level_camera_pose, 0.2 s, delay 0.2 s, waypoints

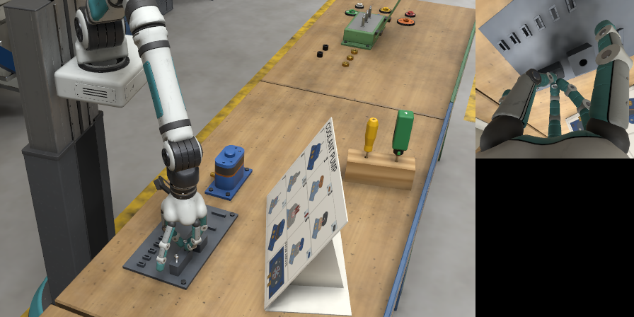R -100 960 1102, 0 100 0, 97 0 -24, 3, tips 0 -8 144, 90 -29 145, 6 8 144, -6 9 145, -90 -29 145. Base. Camera 1020, 1 55 84, 100 -3 0
R475740525500600500597500476003t500500500i500500500m500500500r500500500l500500500 B500500500

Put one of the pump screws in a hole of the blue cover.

R475730528501600500597499476000t500502499m498498499r501499498l501500500 B500499500
